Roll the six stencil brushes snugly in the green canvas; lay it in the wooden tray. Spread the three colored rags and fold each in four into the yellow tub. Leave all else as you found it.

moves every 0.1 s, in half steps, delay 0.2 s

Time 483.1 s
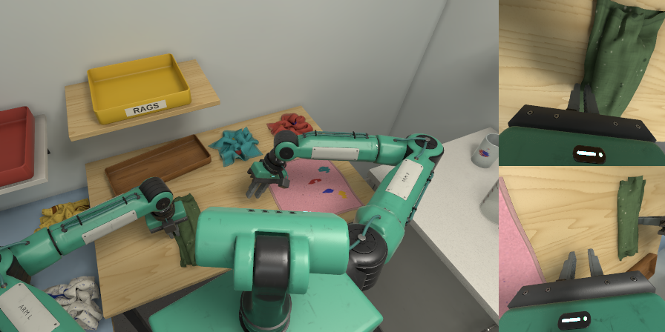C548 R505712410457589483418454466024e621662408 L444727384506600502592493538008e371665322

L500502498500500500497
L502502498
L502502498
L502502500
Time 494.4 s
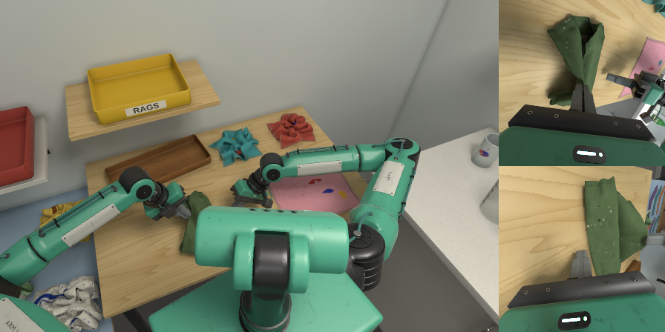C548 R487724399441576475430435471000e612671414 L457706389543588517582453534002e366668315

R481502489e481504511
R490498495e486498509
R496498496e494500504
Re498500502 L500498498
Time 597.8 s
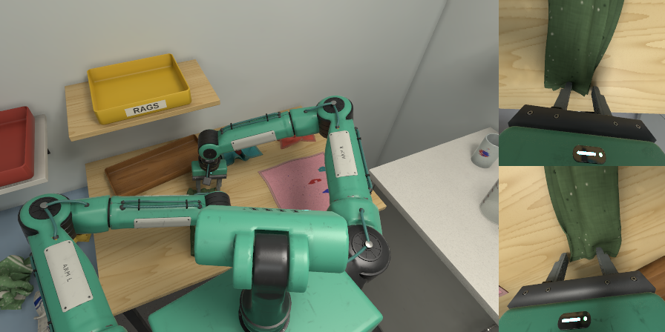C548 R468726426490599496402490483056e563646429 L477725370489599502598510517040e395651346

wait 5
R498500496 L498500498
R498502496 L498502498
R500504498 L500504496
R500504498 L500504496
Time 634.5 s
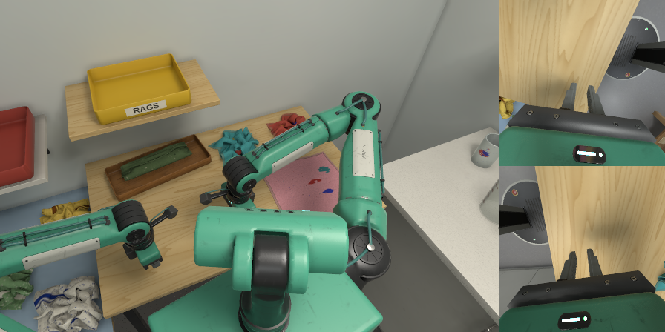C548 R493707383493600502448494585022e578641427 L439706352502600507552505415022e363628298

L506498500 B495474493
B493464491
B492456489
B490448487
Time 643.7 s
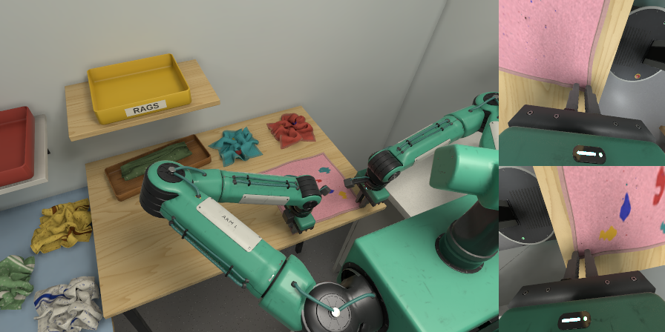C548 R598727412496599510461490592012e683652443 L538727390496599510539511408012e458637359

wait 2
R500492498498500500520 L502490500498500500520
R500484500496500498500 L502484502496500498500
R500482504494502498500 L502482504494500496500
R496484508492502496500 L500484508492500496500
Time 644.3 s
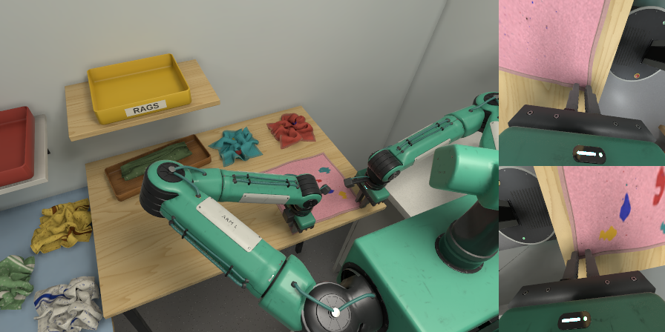C548 R598726412496600509461491592025e683652442 L538725390496600509539510408021e458637359

R495490514492500496500 L497490512492500496500
R493498516492500496500 L495498514492500496500
R493502514494500498500 L495502512494500496500
R495502510496500498500 L496502510496502498500
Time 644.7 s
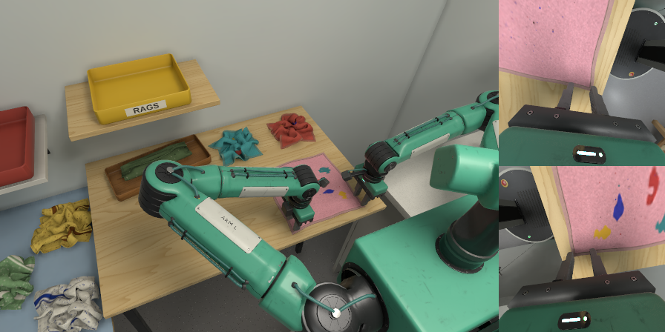C548 R597724415499600503462497592032e684651442 L538723392499600503539503408032e458636358

R498500504
L500498500500500500500
hold
hold
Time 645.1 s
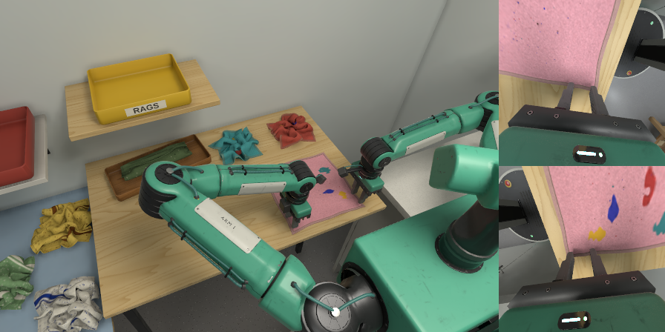C548 R596724417500600500462500592032e683651442 L537723394500600500538500408032e458637358

R502500492 L504502492
R503504486 L505504486
R503506486 L505506484
R501508488 L505508486
R502510490 L504512490
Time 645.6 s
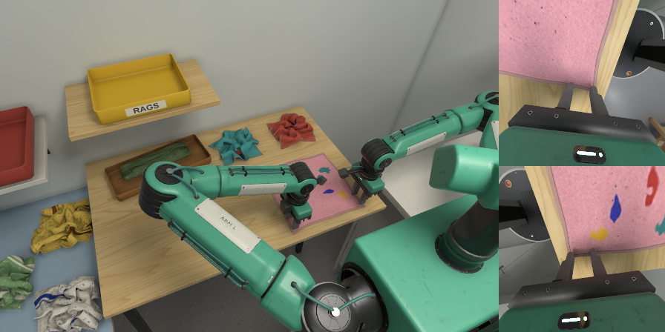C548 R596725416500600500462500593032e683652442 L538724393500600500538500408032e458637358

R504512492 L502514492
hold
Le506494504
hold
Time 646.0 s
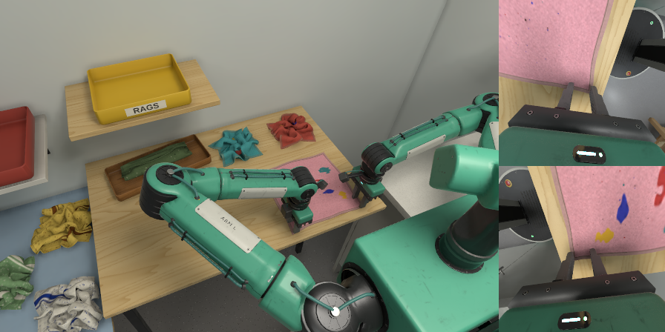C548 R597727414500600500462500592032e683653443 L538727391500600500538500408032e458639358

hold
L502500498
R500500500 L500502498
R500502498 L500502498
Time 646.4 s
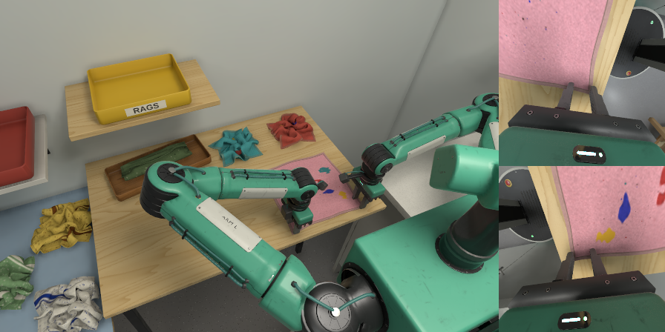C548 R597727414500600500462500593032e683653443 L538727391500600500538500408032e458638359

R500502498 L500502498
L502502498
R500500498 L502504498
R500502498
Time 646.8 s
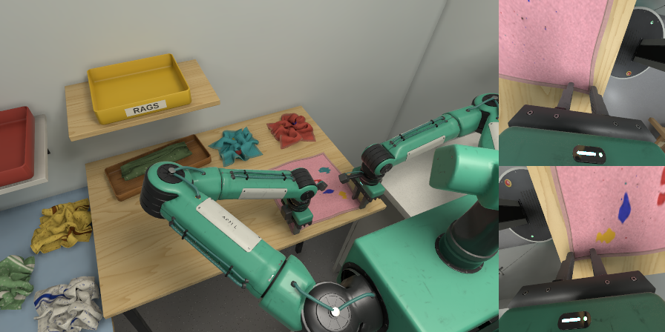C548 R597728414500600500462500593032e683654443 L538727391500600500538500408032e458638359

R500502498
R500502498 L500502498
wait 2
R500502498500498500497 L500502498500500500497
L500504500
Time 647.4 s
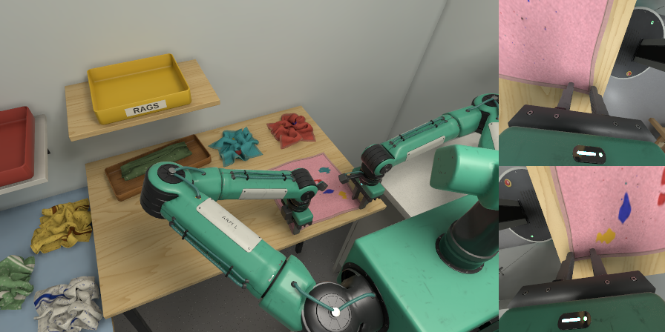C548 R597728414500600500462500593032e683654443 L538728391500600500538500408032e458638359

R500502500500500500497
L500502500498500500497
R500502502500500500497
L500502500500500500497
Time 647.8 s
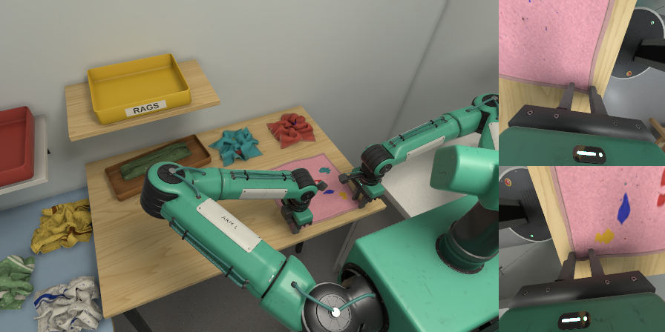C548 R597728414500600500461500592026e683654443 L538728391500600500538500408026e458638359

R500502500500500500497
R500502500 L500502500500500500497
R500504500500500500497
R500502500 L498504500500500500497
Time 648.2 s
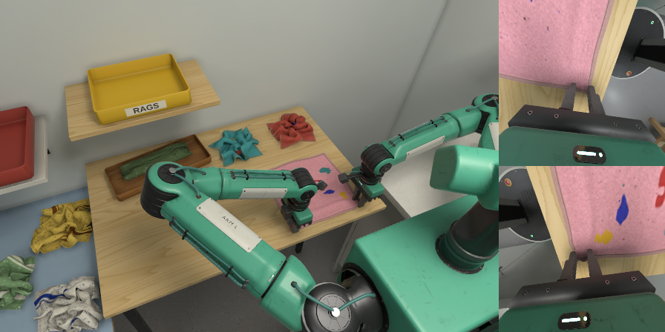C548 R596728415500600500461500592021e683654443 L538727391500600500538500408021e458638359

R500502500500500500497
L498502500500500500497
R500502500500500500497
R500502502 L500502500500500500497
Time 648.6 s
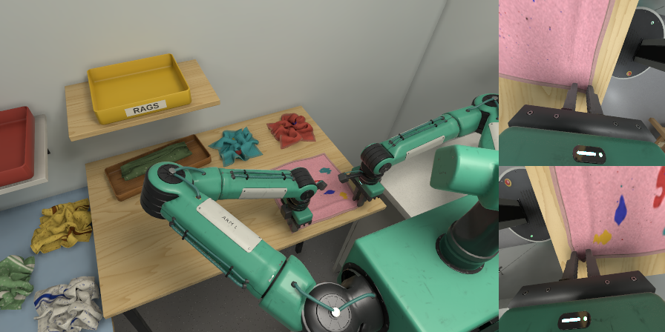C548 R596728415500600500461500592016e683654443 L538727392500600500538500408016e458639359

R500504500500500500497 L500502500
R500502500 L500502500500500500497
R500502500500500500497 L498502502
L498504502500500500497
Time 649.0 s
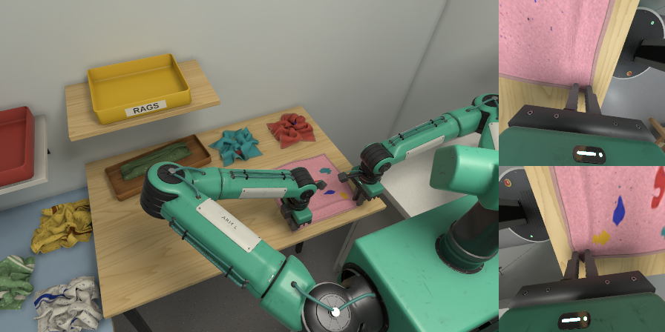C548 R596728415500600500461500592012e683654443 L538727392500600500538500408011e458639359

R500502500500500500497
L500502500500500500497
R500502502500500498497
L498502500
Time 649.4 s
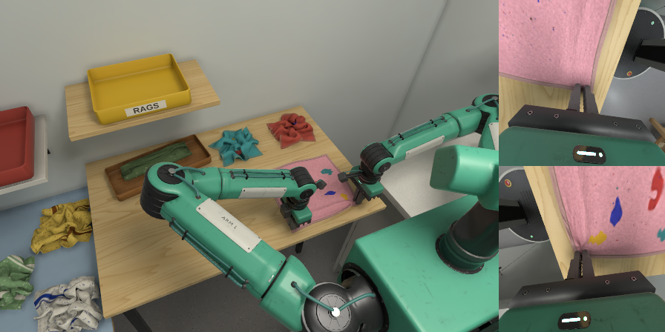C548 R596728415499600500461500592003e683654443 L538727392500600500538500408000e458639359

R500502500502500500500
R500502500502500500507
L500504498
hold
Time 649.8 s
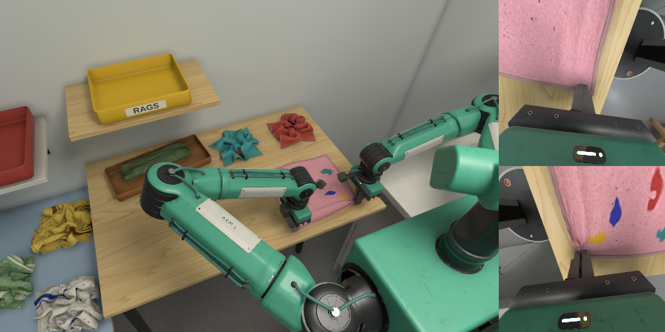C548 R596728416500600500461500592002e682654443 L538727393500600500538500408000e458639359

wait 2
L500496498500500500538
L500492500
L500494500
hold
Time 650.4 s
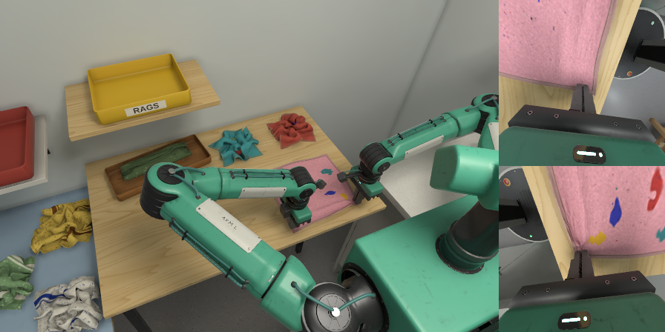C548 R596728416500600500461500592003e682654443 L538727393500600500538500408012e458639359

L500498498
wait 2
L504500498500500502500
L504502496502500502500
L504502496502500502500
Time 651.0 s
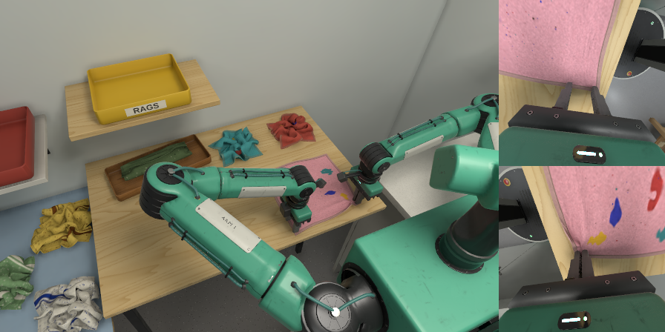C548 R596728416500600500461500592003e682654443 L538727393500600500538500408038e458638358

hold
hold
L500498500
hold
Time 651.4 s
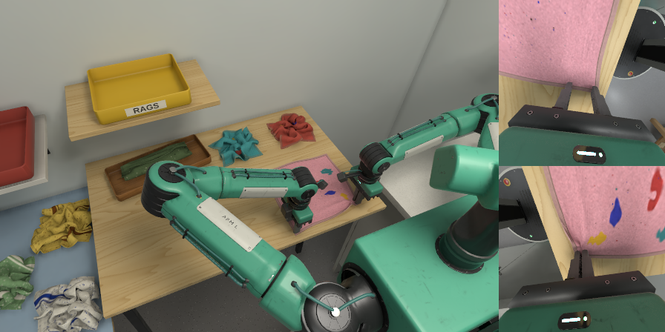C548 R596728416500600500461500592003e682654443 L538727392499600501538501408038e459638359

L500500498
L500504498
L500506498
L502504498
L500506498
hold
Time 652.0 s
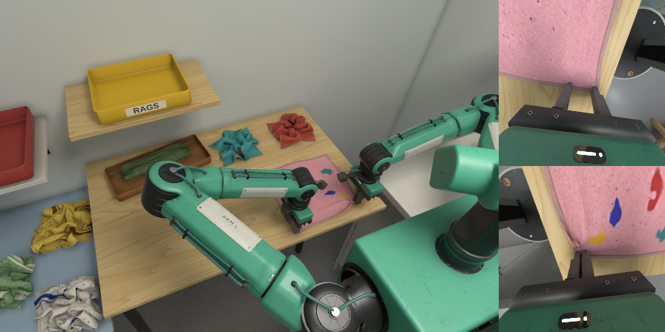C548 R596728416500600500461500592003e682654443 L538727392499600501538501408038e459639359

L500504498
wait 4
L500504500500500500497
hold
L500504500502500500497
L500504498502500502497
hold
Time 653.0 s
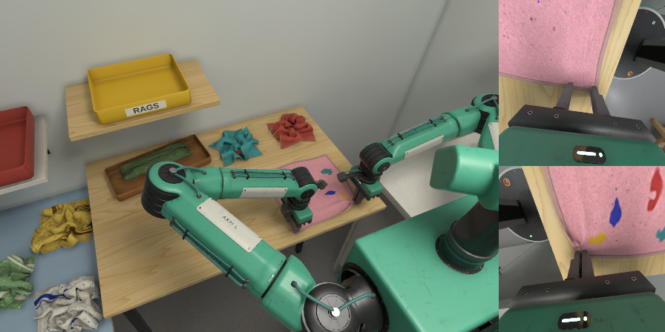C548 R596728416500600500461500592003e682654443 L538727393499600501538501408034e458639359

L500504500500500500497
hold
L500504500500500500497
hold
